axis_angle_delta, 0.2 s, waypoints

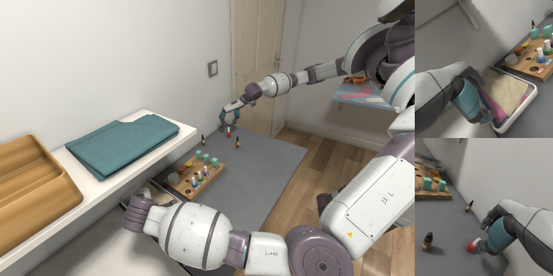R 692 -321 108, 16 4 -99, 97 19 17, 31, tips 21 32 153, 30 84 155, 6 83 154. L 884 376 96, 15 -14 -98, -71 67 -20, 74, tips 21 -10 153, 30 -105 155, 5 -105 154. Base. Camera 474 752 755, 27 -78 -57, -96 -27 -9

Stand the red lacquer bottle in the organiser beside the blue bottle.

right position: 0.0 0.1 -0.9; rotation: -0.64 0.60 -0.47 0.2; gripper: 3.1; thumb: 0.0 0.0 0.0; index: 0.0 0.0 0.0; middle: 0.0 0.0 0.0
left position: 0.1 0.0 -0.1; gripper: 7.5; thumb: 0.0 0.0 0.0; index: 0.0 0.0 0.0; middle: 0.0 0.0 0.0
base: 0.0 0.0 0.0
